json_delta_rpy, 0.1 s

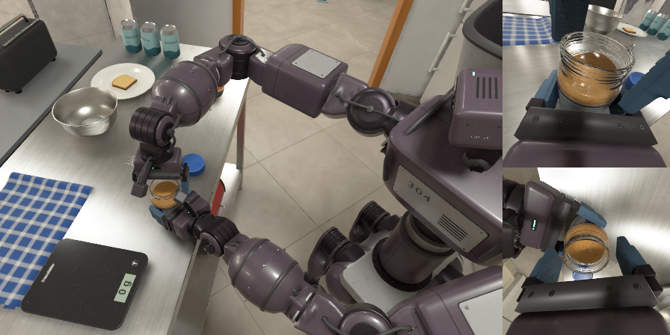R 641 -406 107, 5 9 -99, 83 -55 -1, 90. L 640 -405 47, 28 -95 -13, -96 -29 0, 76. Camera 772 89 741, -40 -52 -76, -82 57 5

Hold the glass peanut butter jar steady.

{"right": {"grip": 0.53}, "left": {"grip": 1.00}}
